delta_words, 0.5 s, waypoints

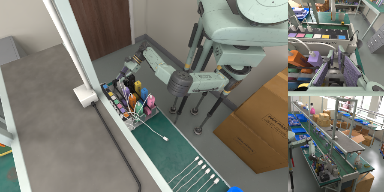R -148 726 643, -67 58 -47, -60 -4 80, 11. Base. Camera 928, 0 82 57, 100 0 0

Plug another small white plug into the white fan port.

R left 2 tipaway 1 tipright 1 close 11 B500500500
